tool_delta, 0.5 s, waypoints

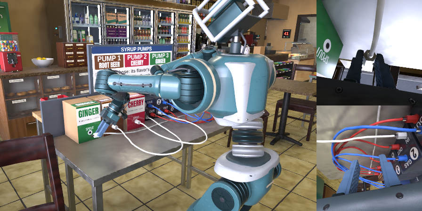R 58 358 1415, 29 82 49, -86 0 52, 35. L -279 461 1126, -51 81 -30, 52 2 -85, 21. Base. Camera 1326, 0 27 96, 100 -2 0

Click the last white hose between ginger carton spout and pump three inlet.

R559520472504500506500 L351559396492478494479 B500500500
